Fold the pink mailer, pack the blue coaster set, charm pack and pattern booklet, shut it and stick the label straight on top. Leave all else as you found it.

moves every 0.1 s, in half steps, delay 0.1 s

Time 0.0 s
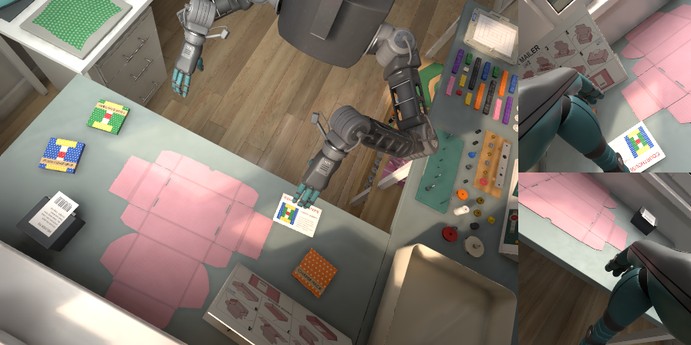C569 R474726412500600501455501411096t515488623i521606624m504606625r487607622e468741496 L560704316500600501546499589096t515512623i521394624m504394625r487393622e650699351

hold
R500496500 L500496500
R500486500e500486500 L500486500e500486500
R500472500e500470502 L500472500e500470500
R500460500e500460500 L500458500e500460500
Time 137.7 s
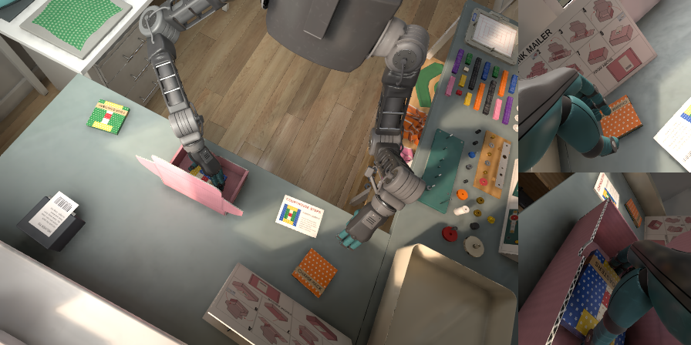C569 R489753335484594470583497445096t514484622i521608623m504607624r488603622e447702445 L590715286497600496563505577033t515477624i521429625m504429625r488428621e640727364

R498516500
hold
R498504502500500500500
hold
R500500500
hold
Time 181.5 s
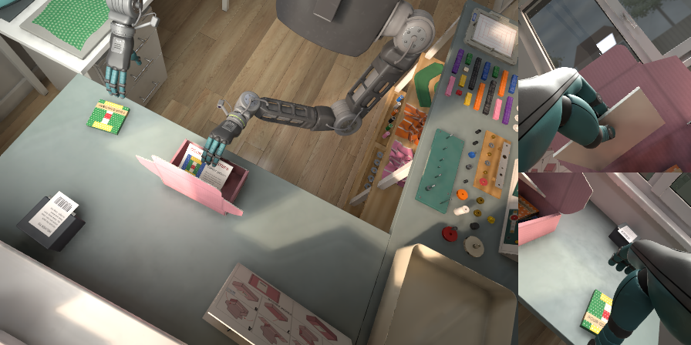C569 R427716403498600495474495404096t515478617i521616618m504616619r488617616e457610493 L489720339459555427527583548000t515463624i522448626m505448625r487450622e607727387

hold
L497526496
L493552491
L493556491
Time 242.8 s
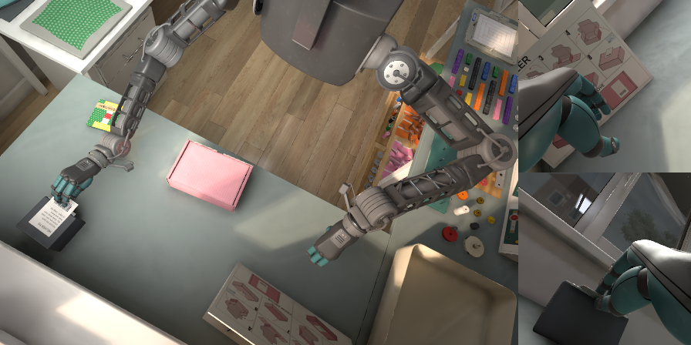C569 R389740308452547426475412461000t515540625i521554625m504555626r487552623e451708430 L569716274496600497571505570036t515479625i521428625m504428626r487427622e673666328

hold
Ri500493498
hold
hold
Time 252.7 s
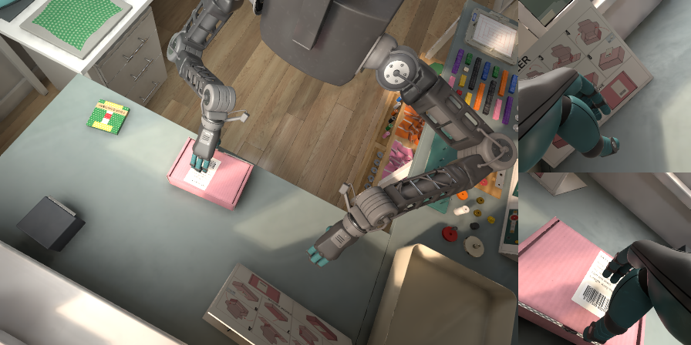C569 R493733348502600505461505408075t515501625i521592625m504591626r488593622e465723442 L569716274496600497571505570036t515479625i521428625m504428626r487427622e673666328

R513520533498500502500
R506524511
R503526504
R500518500
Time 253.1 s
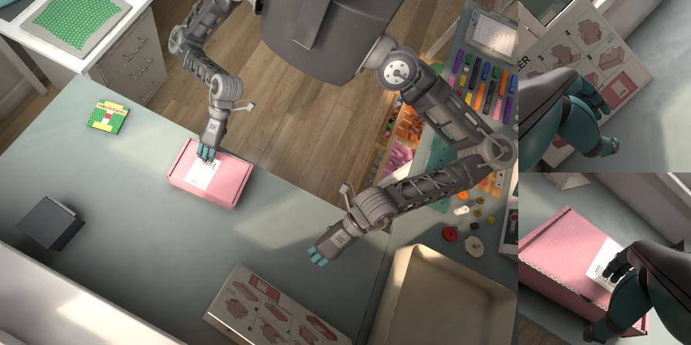C569 R496736356501600504461504408076t515501625i521592625m504592626r488593622e466724450 L569716274496600497571505570036t515479625i521428625m504428626r487427622e673666328

R500510500m500501500
R497492496506500497500
R494474483509500495500
R481468452511500494500
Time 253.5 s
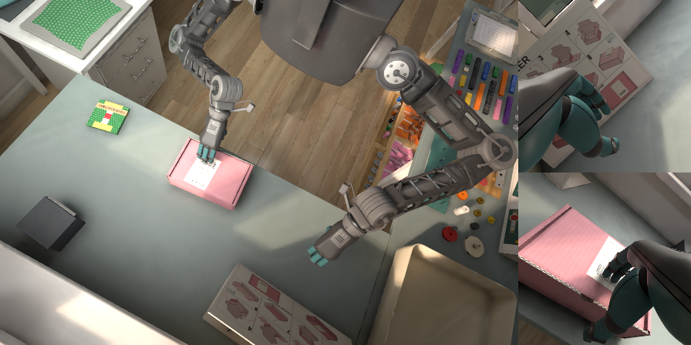C569 R496736356501600504461504408076t515501625i521592625m504592625r488593622e466724450 L569716274496600497571505570036t515479625i521428625m504428626r487427622e673666328

R470476428511500494500
R466494420509500495500e497484424
R470510428510500497500
R482520456510500497500
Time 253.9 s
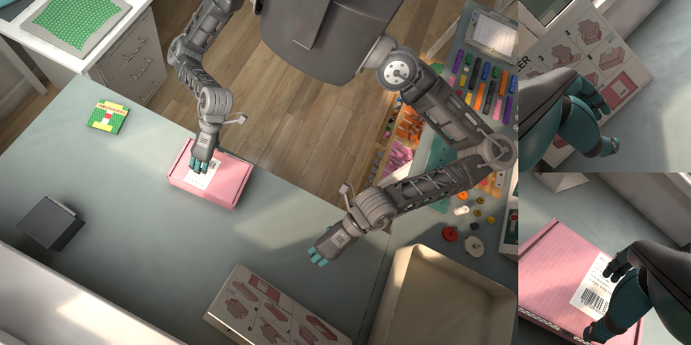C569 R491732343505599512461513409076t515501625i521592625m504592625r488593622e466722434 L569716274496600496571505570036t515479625i521428625m504428626r487427622e673666328

R493522481508500497500
R497516496
R498512502502500500500
Ri501503500
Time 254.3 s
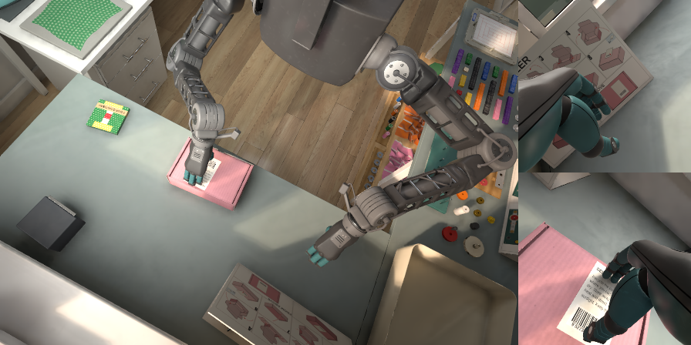C569 R488734336507598517462518409074t515501625i521590626m504591625r488593622e466720428 L569716274496600497571505570036t515479625i521428625m504428626r487427622e673666328

Ri501504500
Rm499502501
Ri500505500
R501506506t500504500i500498500m500495501r500495500
R494476517500496500500t500508499i500497499m500495500
R484444533496492503500t500503500i500497500m500495500r500495500
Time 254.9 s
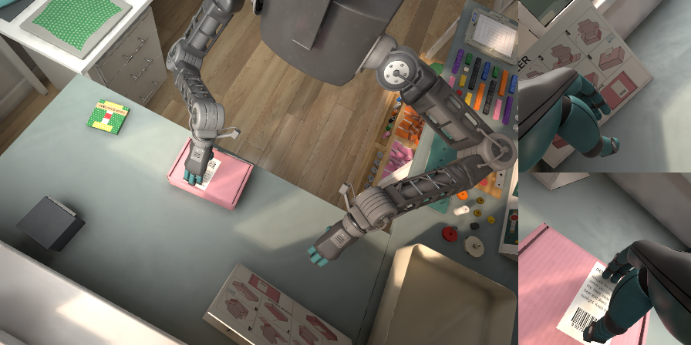C569 R488734336507598516462517409074t515502625i521590626m504591625r488592622e466720429 L569716274496600497571505570036t515479625i521428625m504428626r487427622e673666328

R466432543492490503500t500503500i500496500m500497500r500496500
R448442548490490503500t500503500
R435456552490492503500t500508500i500495500m500497500
R426466551492492503500t500501500i500499500m500499500
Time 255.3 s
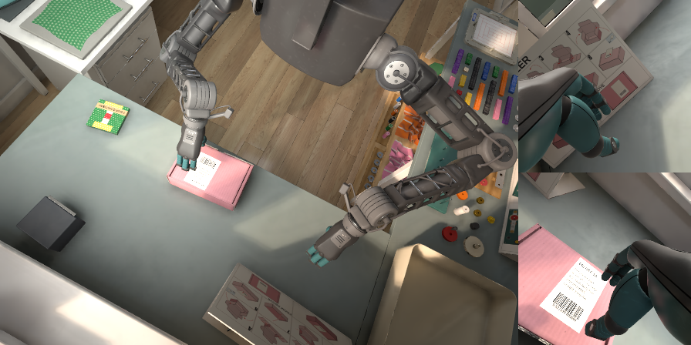C569 R481722344504599511468512406062t515508625i521585626m504585626r488586622e460718435 L569716274496600497571505570036t515479625i521428625m504428626r487427622e673666328

R422474551492490503500t500499500i500501500
R423478553490490503500
R421482556490492503500
R426486551492492503500
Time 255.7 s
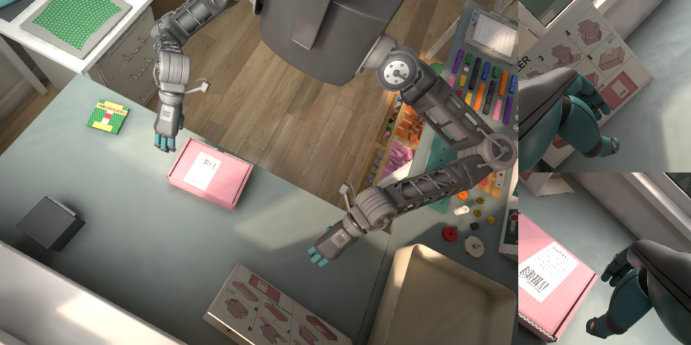C569 R465716356501600504474504404060t515509625i521584626m504584626r488585622e453713453 L569716274496600497571505570036t515479625i521428625m504428626r487427622e673666328

R454492531
R485498508498498500500
hold
hold
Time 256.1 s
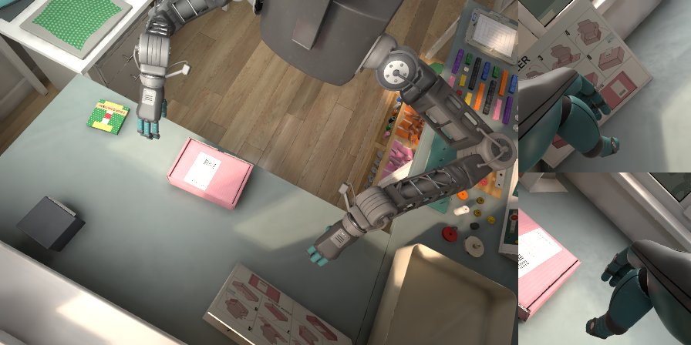C569 R454714363500600500478500402060t515509625i521584626m504584626r488585622e451710464 L569716274496600497571505570036t515479625i521428625m504428626r487427622e673666328

R498500500
hold
hold
hold
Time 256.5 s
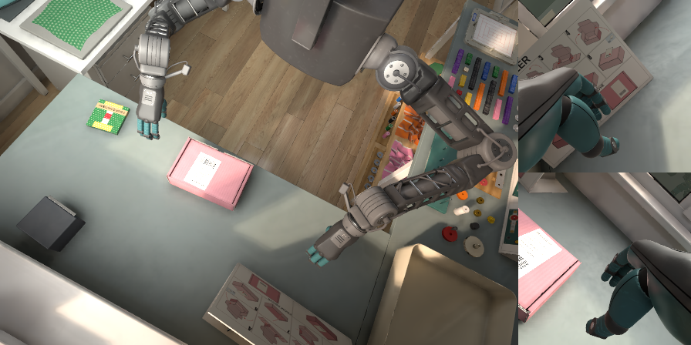C569 R454714362500600500478500402060t515509625i521584626m504584626r488585622e451710464 L569716274496600497571505570036t515479625i521428625m504428626r487427622e673666328

hold
hold
hold
hold
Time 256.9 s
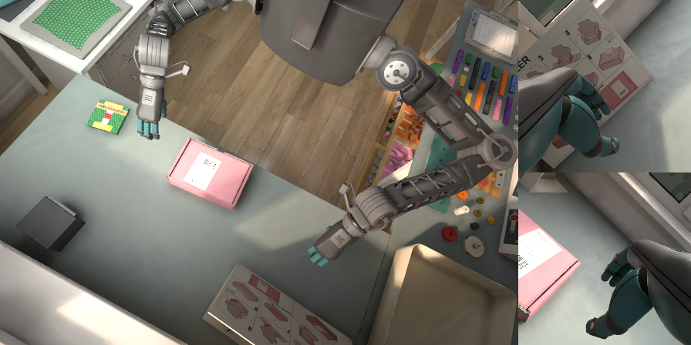C569 R454714362500600500478500402060t515509625i521584626m504584626r488585622e451710464 L569716274496600497571505570036t515479625i521428625m504428626r487427622e673666328

hold
hold
hold
hold
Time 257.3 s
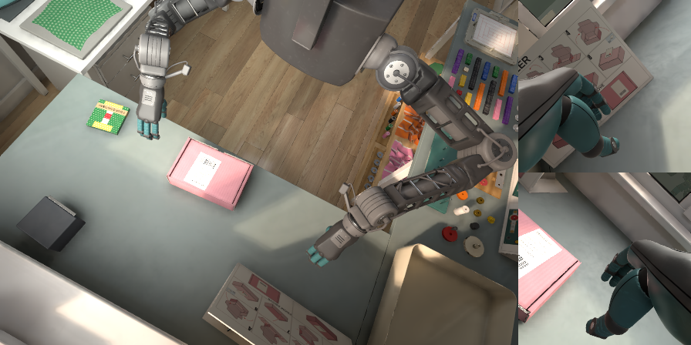C569 R454714362500600500478500402060t515509625i521584626m504584626r488585622e451710464 L569716274496600497571505570036t515479625i521428625m504428626r487427622e673666328

done
